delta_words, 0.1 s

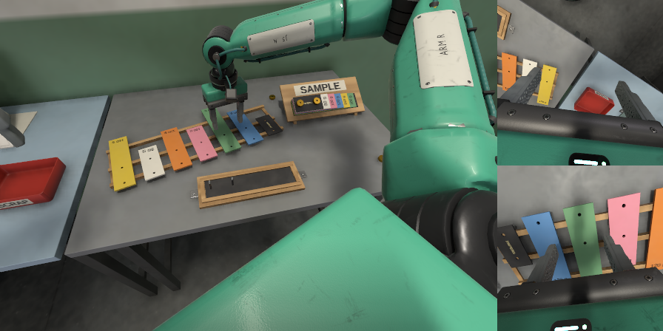R -61 418 514, 0 100 0, -91 0 -42, 67. L -353 194 176, 0 100 0, -83 0 -56, 110. Base. Camera 513, 0 77 64, 100 0 0

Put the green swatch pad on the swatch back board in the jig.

R left 2 down 23 ccw 1 L right 0 B500500500
